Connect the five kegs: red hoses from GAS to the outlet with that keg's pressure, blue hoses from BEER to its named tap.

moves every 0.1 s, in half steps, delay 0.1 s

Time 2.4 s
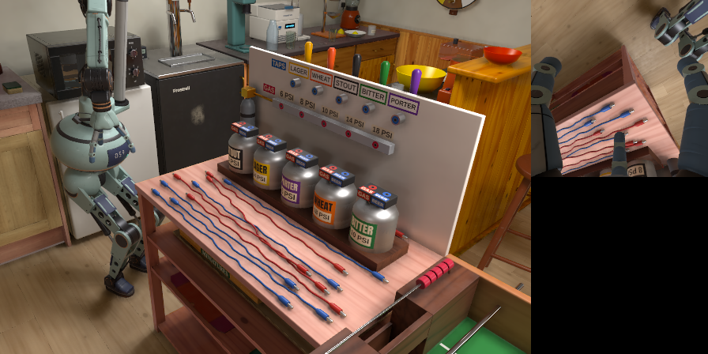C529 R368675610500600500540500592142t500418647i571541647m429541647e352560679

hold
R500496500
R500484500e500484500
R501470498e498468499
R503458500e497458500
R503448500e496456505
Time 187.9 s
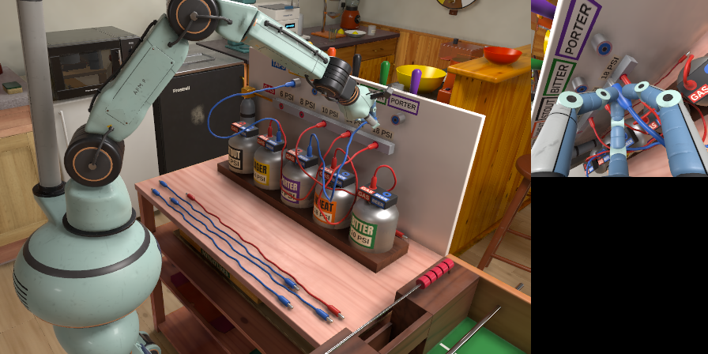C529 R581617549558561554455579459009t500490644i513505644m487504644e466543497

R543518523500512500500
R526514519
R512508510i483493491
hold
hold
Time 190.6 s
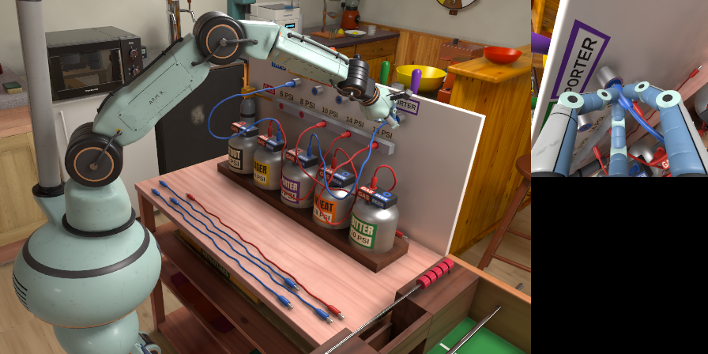C529 R593620558559561553454579460008t500491643i513505645m487505645e476554502

R511504512i471486478m528485479
R515502513t500514491
R518502515
R520502517t500515490i473486480m528486480
R520504517
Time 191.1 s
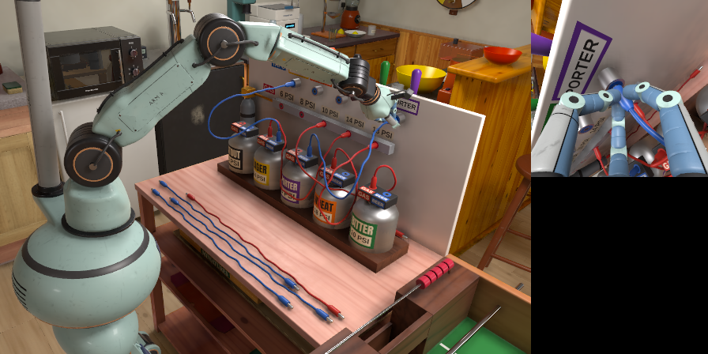C529 R594619558559561553454579460007t500494642i512506644m487506644e477555502

Rt500513491
hold
hold
R508502506t500506496i485491492m515491492
R500500500t500500501i499500500m501500500
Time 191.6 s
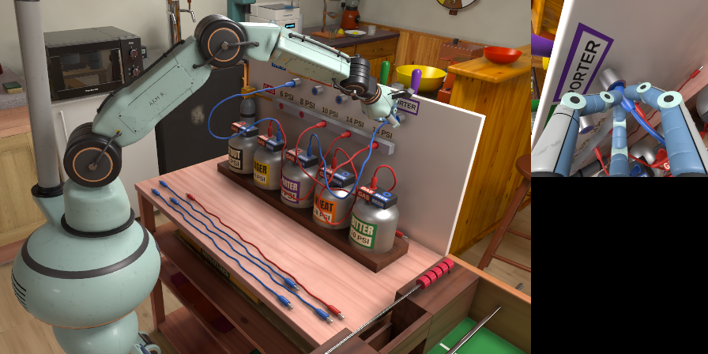C529 R594619558559561553454579460007t500495641i513507644m487507644e477555502

R500500500t500498500i501501500m499501500
Rt500496500i503502500m497502500
hold
R499502502501500498500
R493504496511502496500
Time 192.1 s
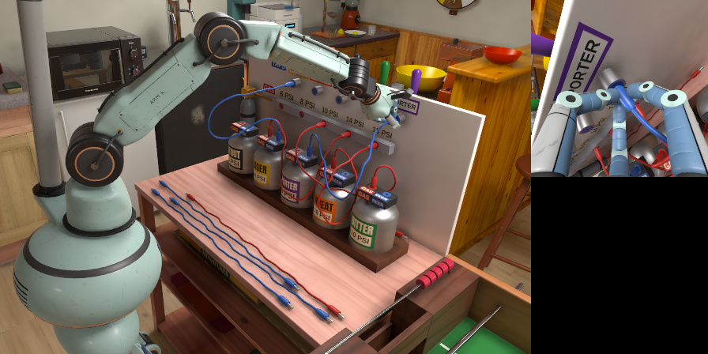C529 R594619558559560553454580460015t500491642i516510645m484509645e477554502

R486506491522504495500m501499500
R485508487526504493500
R483508489526504493500
R486508488528504495500i499501499m501500500
R488508490526504493500i498500500
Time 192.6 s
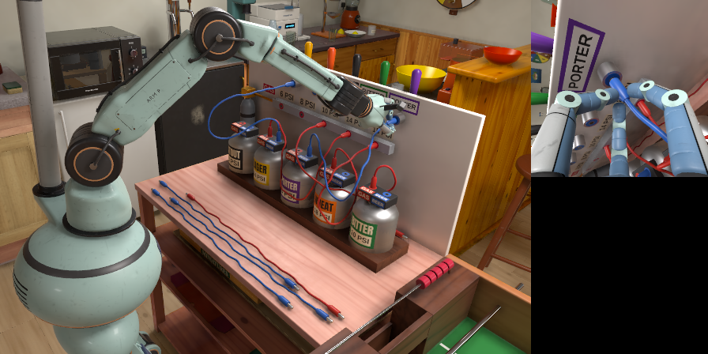C529 R590621556564546562457588479015t500490642i517510645m485508645e475551500

R494506492517502496500i498499500
Rt500497500i499499500
Rt500495502i500500501m499501501
Rt500492503i502501501m497501501
Rt500496505i499499502m501499502
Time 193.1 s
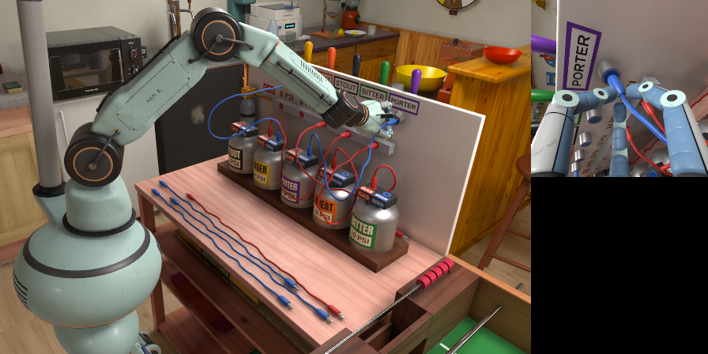C529 R589622555566538565459590489017t500487643i516510645m485509645e475551498

R498502499t500499503i498498501
Ri497498501m503498501
R498502499t500505500i496497500m505497500
R500502500t500505500i495497500m505497500
R502500501t500501500i495497500m505497500
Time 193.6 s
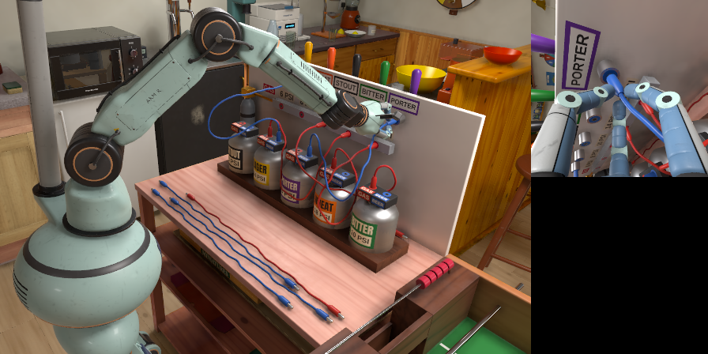C529 R589622555566538565459591489013t500486647i513507647m487507647e475551498

R503498503t500499500i495497500m505497500
R506498505i494496499m505497499
R509498508i494496499m506497500
R511496509500502500500t500506497i491494494m508495495
R515496513t500507497i490493494m509495495
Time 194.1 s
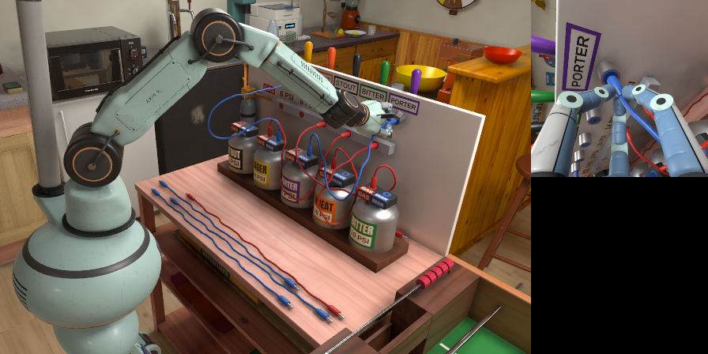C529 R590621554566538564459590489007t500487646i510507648m492504648e475552498

R517496517
R517498517
R519500518
R520500519
R520500519
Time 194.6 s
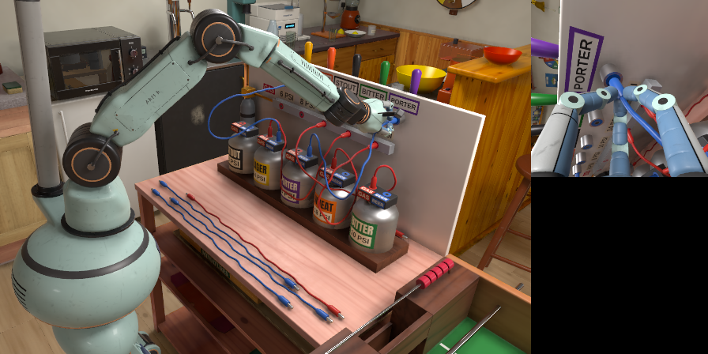C529 R591621555566539564458590489006t500489645i510508647m492506647e476552499

hold
hold
R506498505
R498496499t500498500i496494497m503496497
R498496499t500490501i506500499m494502499
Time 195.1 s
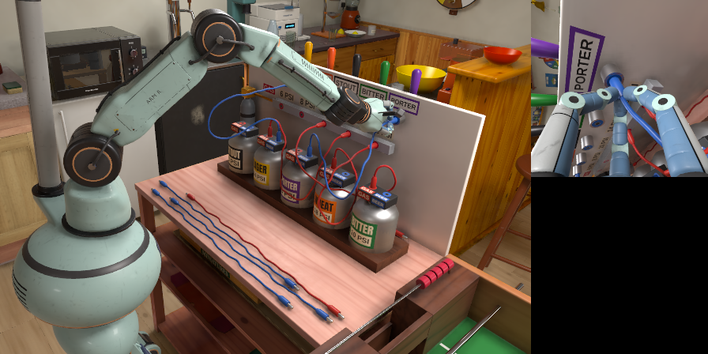C529 R591621556566539564458590489006t500490645i509508647m492506647e476552499

R497494497t500485501i512505499m487507499
R491488492t500487501i513505499m486507500
R482484485500498500500m490506501
R468478476498496499500i504502500
R452472470498494499500m499501500
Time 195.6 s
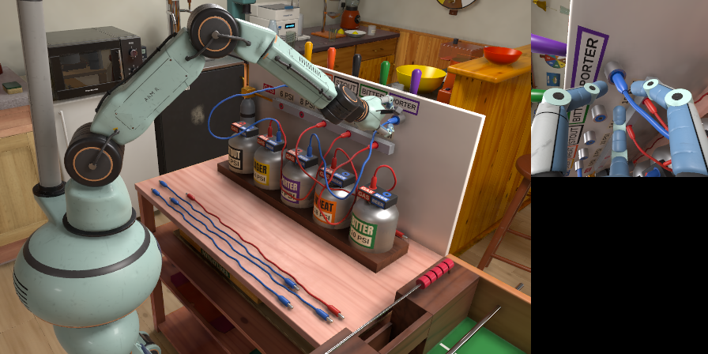C529 R587617552566538565459591488035t500475646i522513646m478513647e472548497

R430472465497488500500
R414474462496482499500
R404480465496480499500
R402486471496478499500
R401490475494474498500
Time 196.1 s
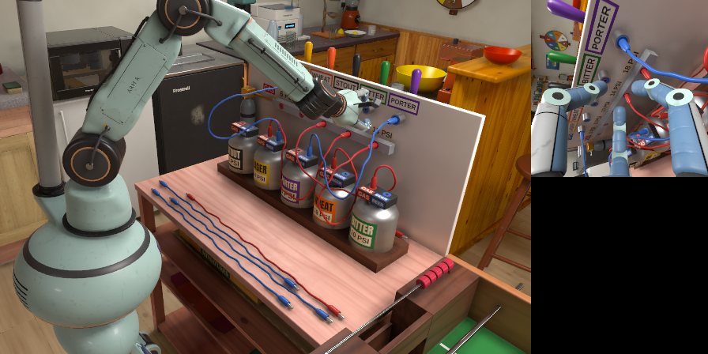C529 R566611544558539572463591481035t500474646i522513646m478513647e460537491

R400496476494474498500
R399500478494476498500
R397500480494474498500
R399504484494474501500
R399508486494474501500
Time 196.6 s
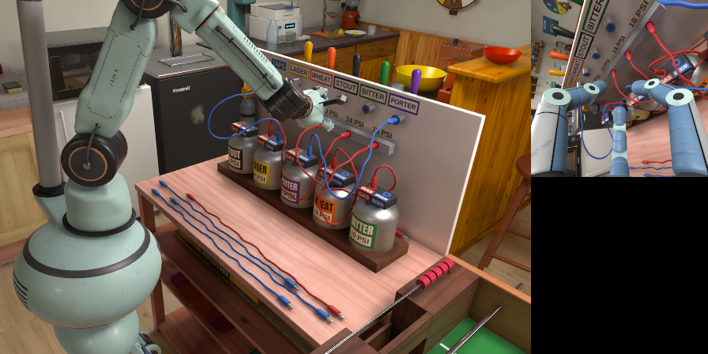C529 R535610537540542582472590467035t500474646i522513646m478513647e443528486

R400514492494474498500
R398518498494474498500
R401526506494476498500
R403532510494476498500
R407540518494474501500
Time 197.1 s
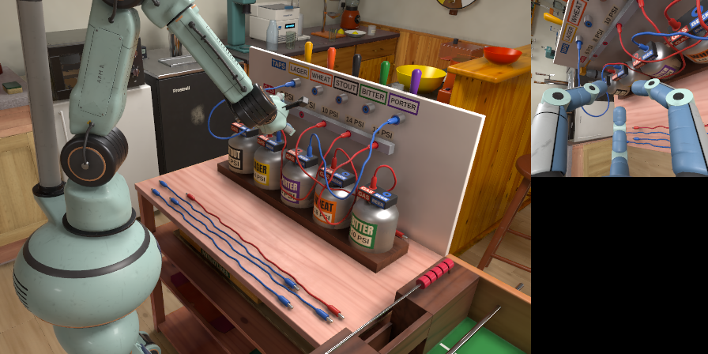C529 R510615537525545586482589459035t500474646i522513646m478513647e434525486

R411546525494474501500
R419550532494474498500
R422554537494476498500
R426560542494476498500
R432564545496476499500
